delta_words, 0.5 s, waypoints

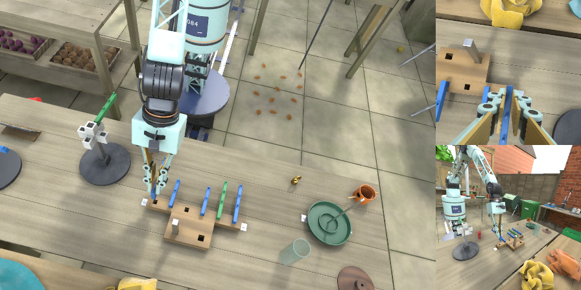R -95 763 347, -8 94 -33, -98 0 21, 11. Base. Camera 1679, 10 83 55, 99 -12 0

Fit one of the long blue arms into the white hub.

R left 36 up 77 away 31 tipnear 1 cw 34 tipright 1 close 11 B500500500
